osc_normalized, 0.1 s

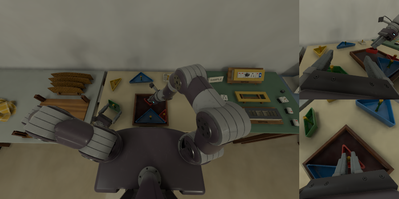R 413 5 97, 29 45 -85, 83 -55 0, 15. L 315 254 126, 87 -48 -7, -49 -87 -10, 94. Base. Camera 7 3 837, 48 1 -88, 2 -100 0

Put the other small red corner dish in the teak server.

[0.000, 0.004, -0.008, 0.000, 0.000, 0.000, 1.00, 0.000, 0.000, 0.000, 0.000, 0.000, 0.000, -1.00, 0.000, 0.000, 0.000]
